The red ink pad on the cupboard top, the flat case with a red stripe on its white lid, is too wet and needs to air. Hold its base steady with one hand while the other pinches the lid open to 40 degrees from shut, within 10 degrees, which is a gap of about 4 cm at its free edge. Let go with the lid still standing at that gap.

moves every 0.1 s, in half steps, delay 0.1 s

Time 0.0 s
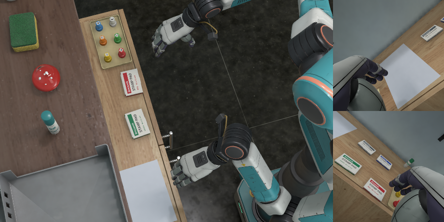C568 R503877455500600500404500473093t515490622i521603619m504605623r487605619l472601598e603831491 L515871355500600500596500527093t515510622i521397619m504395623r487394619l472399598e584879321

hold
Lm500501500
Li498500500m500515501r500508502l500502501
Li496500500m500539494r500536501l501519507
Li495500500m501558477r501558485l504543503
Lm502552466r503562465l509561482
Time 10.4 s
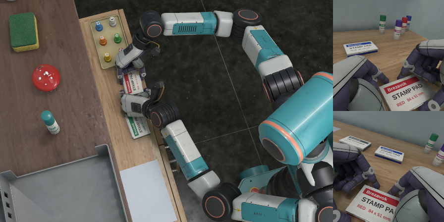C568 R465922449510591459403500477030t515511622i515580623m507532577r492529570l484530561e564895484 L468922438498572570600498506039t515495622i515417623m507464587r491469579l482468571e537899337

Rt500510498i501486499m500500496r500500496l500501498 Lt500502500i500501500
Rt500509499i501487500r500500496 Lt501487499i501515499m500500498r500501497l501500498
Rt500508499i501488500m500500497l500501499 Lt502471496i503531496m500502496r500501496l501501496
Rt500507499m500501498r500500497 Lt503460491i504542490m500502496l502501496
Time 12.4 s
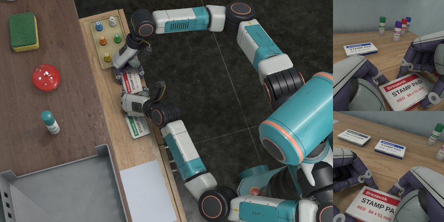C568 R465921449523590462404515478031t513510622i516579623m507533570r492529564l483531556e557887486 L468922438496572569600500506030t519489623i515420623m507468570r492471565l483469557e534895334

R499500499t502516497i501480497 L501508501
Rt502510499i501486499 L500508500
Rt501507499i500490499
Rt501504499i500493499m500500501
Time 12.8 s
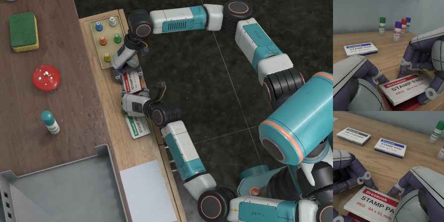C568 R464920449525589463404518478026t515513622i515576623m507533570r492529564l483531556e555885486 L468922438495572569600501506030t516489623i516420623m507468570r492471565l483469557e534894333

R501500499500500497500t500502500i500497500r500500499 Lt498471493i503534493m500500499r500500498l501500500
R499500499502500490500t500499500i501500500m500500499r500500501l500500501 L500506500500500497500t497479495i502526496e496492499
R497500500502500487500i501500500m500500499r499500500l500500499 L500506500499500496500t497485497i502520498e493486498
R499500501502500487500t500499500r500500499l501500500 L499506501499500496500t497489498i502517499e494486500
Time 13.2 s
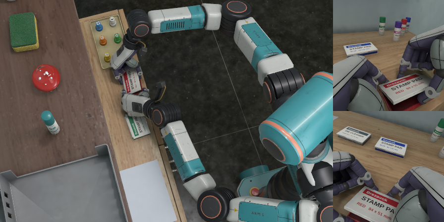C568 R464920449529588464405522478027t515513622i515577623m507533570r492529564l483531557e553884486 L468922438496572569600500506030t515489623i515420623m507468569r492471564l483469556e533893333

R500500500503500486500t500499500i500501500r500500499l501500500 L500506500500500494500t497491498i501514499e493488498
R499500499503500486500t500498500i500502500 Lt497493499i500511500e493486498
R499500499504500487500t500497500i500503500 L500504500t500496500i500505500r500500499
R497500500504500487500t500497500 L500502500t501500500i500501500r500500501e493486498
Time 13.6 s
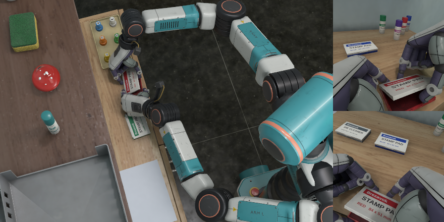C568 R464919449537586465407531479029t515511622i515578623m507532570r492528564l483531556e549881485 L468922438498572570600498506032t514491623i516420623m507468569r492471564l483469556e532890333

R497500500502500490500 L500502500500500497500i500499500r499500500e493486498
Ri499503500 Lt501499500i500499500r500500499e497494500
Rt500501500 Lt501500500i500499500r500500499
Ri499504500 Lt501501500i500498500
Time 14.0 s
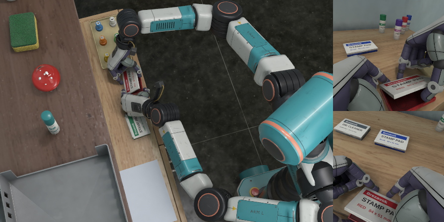C568 R464919449541584466409536479032t514508622i516578623m507532570r492528564l483531556e546881483 L468922438498572570600497506034t515492623i517418623m507468569r492472565l483469556e531888332

Lt500504499i499494499m500500502r500500501l500500502
Ri499505500 L500500500t500506499i498489498m500499508r500500503l499500506
Lt500507499i498485497m500498513r499498509l500501507
Rt500501500i499505500 Lt500504500i498486497m500497513l499499507
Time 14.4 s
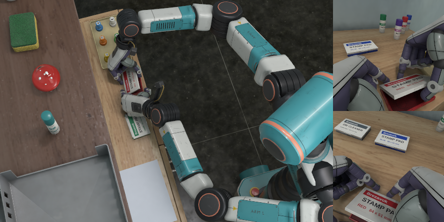C568 R464919449542584466409536479031t515509622i515578623m507532570r492528564l483531556e546881483 L468922438498572570600497506043t515497622i516411622m507467574r492472567l483469559e531888332

Li498490497r499499505l500500504
Ri500506500 Li500499500m499498505r500499503l500500506
Rt500497500i500513499m500500504r500500503l500499504 Li500504501r500499503l500500505
R500500500500500503500t501495500i500517498m500501507l500500509 Lm500499502r500499503
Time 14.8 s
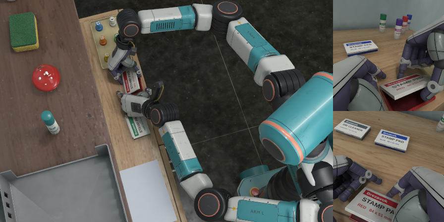C568 R464919449542584466409536479030t515510622i515578623m507532570r492528564l483531556e546881483 L468922438498572570600496506052t515500622i515401620m506465585r492470575l482469566e531888332

R501500499498500507500i499518497m500501512r499501509l500500506 L501498499i500504501r500499502
R501500499498500510500t500499500i499515497m500502511r499501506l499502507 L501496496l500499502
R500500500498500510500m500503509l500501506 L502494493
R500498500497500511500m500503506r500501503l500501506e518494510 L502490490
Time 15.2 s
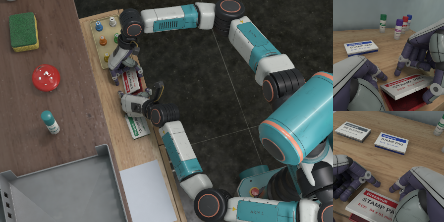C568 R464919449537586465407531479043t515506622i515594621m507534582r492529573l482531564e548881485 L468922437498572570600496506050t515500622i515406621m507464586r492468578l482469569e531888332

R501494501495500515500i500501500r500501503 L504486487l500499501e490484481
R503490500495500521500i500494502r500501503l500501503 L507480485e485472476
R506488500495500521500i501499501r500501502l500501503 L509476483e486478474
R511484503t501503500i501497501m500499498r500500499l501500500 L509474480
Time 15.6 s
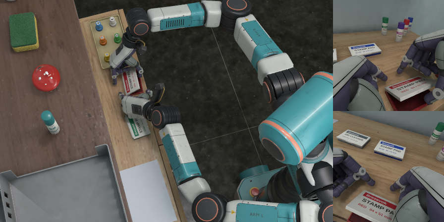C568 R464918449525589463404518478044t515507622i515595621m507536586r492531577l482532569e553881487 L469918434498572570600496506050t515500622i515406621m507464586r492468578l482468570e529885328

R515476507499500504500t500497499i500499500m499500501r500501501l500500502 L509470480
R518464513499500504500t501497500i500499500 L509468480
R518454522499500504500t500501500i500496501m500500499r500500499l501500500 L510468479
R511450529499500504500m500499496r500499496l501500497 L512468480e489468474
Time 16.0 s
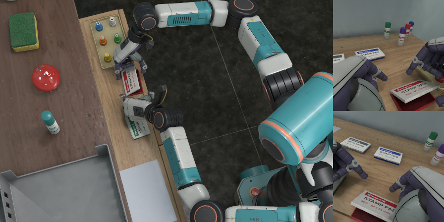C568 R467911451521590461403513478045t515505622i515594621m506536587r492532578l482532571e558883488 L471912430498572570600496506050t515500622i515406621m507464586r492468578l482468570e527882322

R504450533499498504500m501498496l502499497 L510468482e486456474
R498456538500498503500t500497500i500501500m500501502r500500501l500501502 L509472486e491468479
R496462540500500503500t500498500i500499500l500501503 L507478487
R496470534500500503500t500496500i499500500l500501502 L504482490
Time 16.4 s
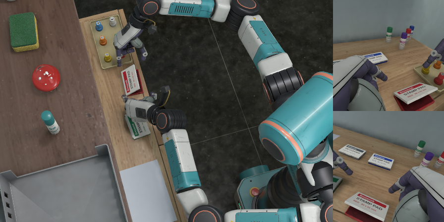C568 R467901459518590461403510477042t515507622i516591622m506535585r492531576l482531569e559881488 L473906426498572570600496506050t515500622i515406621m507464586r492468578l482468570e525876317

R498480527500500503500l500501501 L504488493
L501494496
R500498503
hold
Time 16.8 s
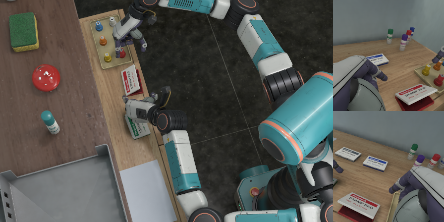C568 R466898464516590461403508477045t515504622i515591622m506537587r492531578l482532570e559880489 L473904425498572570600496506050t515500622i515406621m507464586r492468578l482468570e524875315

hold
hold
hold
hold
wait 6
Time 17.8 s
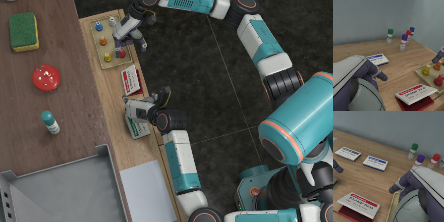C568 R466898464517590461403508477045t515504622i515591622m506537587r492531578l482533570e558880489 L473904425499572570600496506050t515500622i515406621m507464586r492468578l482468570e524875315

hold
hold
hold
L499500499
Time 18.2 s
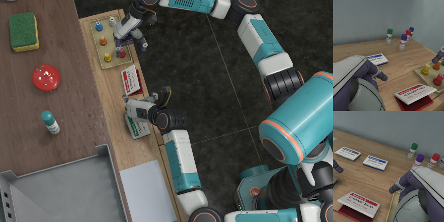C568 R467898464516590461403508478045t515504622i515591622m506537587r492531578l482533570e559880489 L474904426499572570600496506050t515500622i515406621m507464586r492468578l482468570e524875315

hold
hold
hold
hold
hold
hold
hold
hold
hold
hold
hold
hold
hold
hold
hold
hold
hold
L504498501
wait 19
R503498500 L503498500
hold
hold
hold
hold
hold
hold
hold
L500498500
hold
R500498500
hold
hold
hold
hold
hold
hold
hold
L500500500
hold
hold
hold
hold
hold
R500500497
hold
R501498499
hold
hold
hold
hold
hold
L500498500
hold
R499500499 L500500500
R497500497 L499500499
hold
hold
R500498500 L501498499
hold
hold
R504498501 L501500501
hold
hold
R500500500
hold
hold
hold
R500498500
hold
hold
hold
hold
hold
hold
L500498497
hold
hold
hold
hold
hold
hold
hold
hold
R500500500 L500500500
R499500499 L500500497
R500498497
hold
hold
hold
hold
hold
hold
hold
hold
hold
hold
L503498503
R503498503
L500500500
L500500500
R503498500
hold
hold
hold
hold
hold
hold
hold
hold
hold
hold
hold
R501498499
hold
hold
hold
R499498499
hold
hold
hold
L503498503
hold
hold
hold
hold
hold
hold
L501498499
R501500501 L500500500
done
